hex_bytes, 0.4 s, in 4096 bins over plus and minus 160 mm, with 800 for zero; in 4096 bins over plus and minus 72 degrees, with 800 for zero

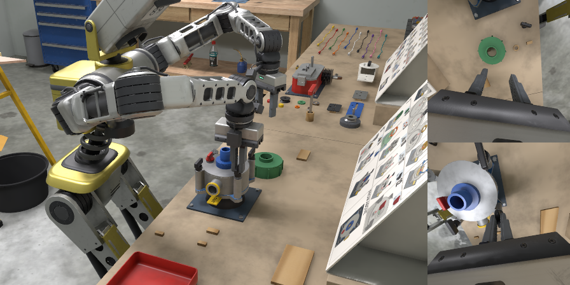R 60 580 1021, 0 100 0, 92 0 -39, 9. L 155 536 1290, 0 100 0, -60 0 80, 48. Base. Camera 728, 0 45 89, 100 0 0

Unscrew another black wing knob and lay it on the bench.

8027F87E48038053A7FFF80080080080080080090A800800800
